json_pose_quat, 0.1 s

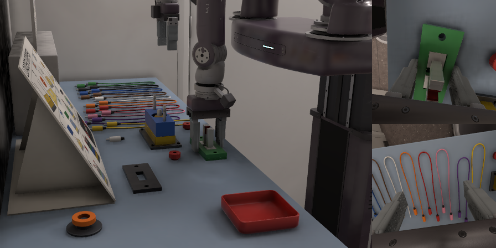R 234 -413 1059, 0 0 -100, 0 100 0, 94. L 248 -27 866, 0 0 -100, 100 -5 0, 52. Base. Camera 671 1015 1264, -32 -90 -29, -94 33 1
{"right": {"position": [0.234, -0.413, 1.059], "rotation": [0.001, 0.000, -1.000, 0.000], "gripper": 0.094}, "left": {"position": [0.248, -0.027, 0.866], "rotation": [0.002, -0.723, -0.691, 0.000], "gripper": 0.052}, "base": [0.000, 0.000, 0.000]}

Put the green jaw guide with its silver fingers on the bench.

{"left": {"position": [0.248, -0.027, 0.863], "rotation": [0.002, -0.723, -0.691, -0.001], "gripper": 0.067}}
